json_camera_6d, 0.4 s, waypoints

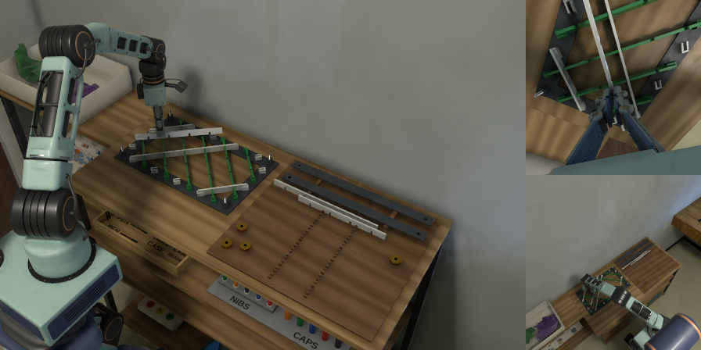R -317 -139 1723, -2 75 67, 15 66 -74, 4. Base. Camera 1147, 0 -74 -67
{"arm": {"position": [-0.317, -0.139, 1.723], "rotation": [0.989, -0.086, 0.118, 0.145, 0.661, -0.736], "gripper": 0.004}, "base": [0.000, 0.000, 0.000]}

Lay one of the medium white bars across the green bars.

{"arm": {"position": [-0.346, -0.144, 1.752], "rotation": [0.983, -0.112, 0.147, 0.184, 0.657, -0.731], "gripper": 0.000}, "base": [0.000, 0.000, 0.000]}
